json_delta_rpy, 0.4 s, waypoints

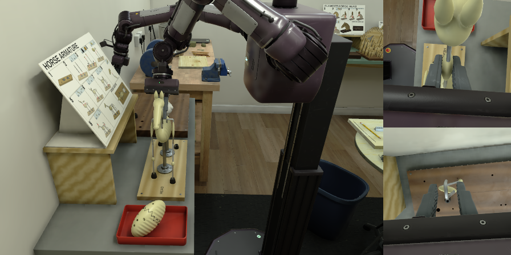R 670 -467 214, 26 -2 -97, -8 -100 0, 28. L 433 49 264, 5 50 -87, 100 -9 1, 14. Base. Camera 390 921 705, -6 -87 -49, -100 6 2

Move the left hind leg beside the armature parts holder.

{"right": {"position": {"x": -0.5, "y": 2.0, "z": 0.8}}, "left": {"position": {"x": -0.2, "y": -0.1, "z": 0.3}, "rotation": {"roll": 0.1, "pitch": 0.0, "yaw": 0.0}, "grip": 0.00}, "base": {"forward": 0.0, "left": 0.1, "turn_left": 0.0}}
